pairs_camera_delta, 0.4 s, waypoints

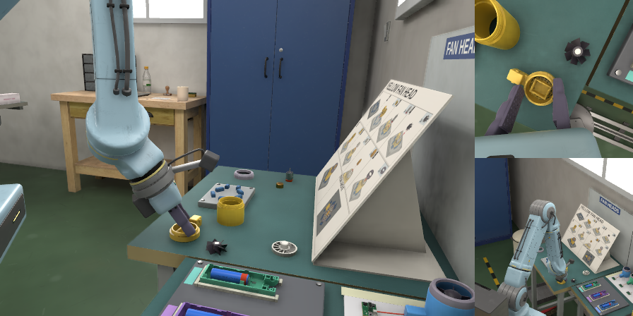R -83 114 592, 47 80 38, 30 26 -92, 44. Base. Camera 298, 3 -96 -27

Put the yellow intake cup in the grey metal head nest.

position x=+6 y=-31 z=+4 rotation rx=+0.0 ry=-0.5 rz=-0.2 grip=-6 | base forward=+0 left=+0 turn_left=+0.0
